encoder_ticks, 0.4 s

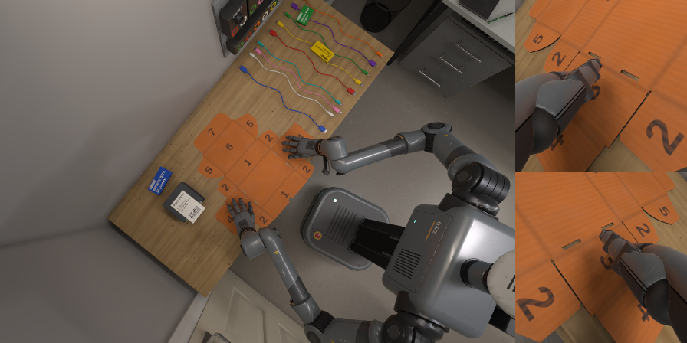R joints 6 39 -38 113 18 -71 41, 475 -178 834, -21 -2 -98, 97 12 -21, 27, tips 59 103 74, 33 140 100, 6 154 100, -22 144 97. L joints 20 34 -34 94 38 -66 3, 563 184 833, -17 12 -98, -82 53 21, 28, tips 58 -103 74, 33 -140 100, 6 -155 99, -22 -144 97. Torso joints 739. Base. Camera 583 71 2068, 3 -7 -100, -89 -46 0
2114,2497,1612,3333,2250,1238,2516,27,59,103,74,33,140,100,6,154,100,-22,144,97,2276,2437,1661,3115,2476,1296,2085,28,58,-103,74,33,-140,100,6,-155,99,-22,-144,97,739,0,0,2048

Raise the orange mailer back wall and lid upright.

2059,2520,1616,3383,2232,1242,2523,26,58,103,74,34,142,96,6,152,102,-22,143,98,2229,2449,1655,3180,2450,1278,2114,26,59,-103,74,33,-143,96,6,-151,104,-22,-144,97,739,0,0,2048
